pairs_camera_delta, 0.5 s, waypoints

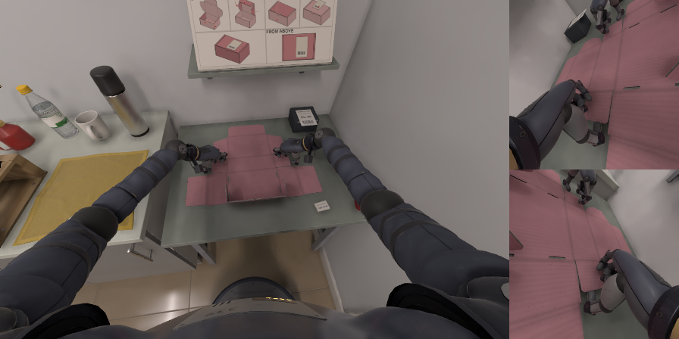R 137 -41 854, -7 55 83, -88 -43 21, 29, tips 15 16 107, 16 77 108, 6 44 75, -10 40 66, -22 39 60. L -167 -12 836, 6 54 84, -75 58 -32, 31, tips 15 -15 108, 16 -78 107, 6 -44 74, -10 -40 66, -21 -39 59. Base. Head -3 54. Camera 671, 0 -59 -81

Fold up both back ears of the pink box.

R: position x=-7 y=-6 z=-9 rotation rx=+1.3 ry=-2.1 rz=+2.0 grip=-3 thumb thumb_x=+5 thumb_y=+2 thumb_z=-2 index index_x=+0 index_y=+0 index_z=+0 middle middle_x=+0 middle_y=+0 middle_z=+0 ring ring_x=+0 ring_y=+0 ring_z=+0 little little_x=+0 little_y=+0 little_z=+0 | L: position x=+7 y=-7 z=-9 rotation rx=+2.0 ry=+2.2 rz=-2.0 grip=-5 thumb thumb_x=+5 thumb_y=-4 thumb_z=-3 index index_x=+0 index_y=+0 index_z=+0 middle middle_x=+0 middle_y=+0 middle_z=-1 ring ring_x=+0 ring_y=+0 ring_z=+0 little little_x=+1 little_y=+0 little_z=+0 | base forward=+0 left=+0 turn_left=+0.0 | head pan=-0.1 tilt=+0.0
